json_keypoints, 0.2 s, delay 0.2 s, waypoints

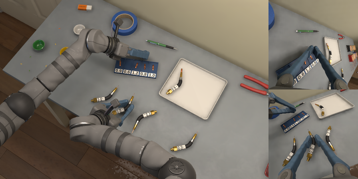R 564 55 42, 74 -14 -65, -20 -98 -1, 13. L 783 112 47, 51 -57 -64, -22 -81 55, 0. Camera 233 -225 1177, 32 24 -92, 53 -85 -3
{"right": {"points": [474.4, 72.4, 120.1, 566.8, 71.3, 41.9, 560.4, 39.3, 41.6]}, "left": {"points": [722.1, 180.9, 123.9, 780.9, 103.9, 52.4, 785.4, 120.1, 41.4]}}

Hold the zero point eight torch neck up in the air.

{"right": {"points": [553.9, 36.1, 166.0, 627.5, 58.1, 73.2, 627.0, 38.3, 70.2]}, "left": {"points": [722.0, 181.3, 123.2, 780.8, 104.3, 51.6, 785.2, 120.4, 40.7]}}
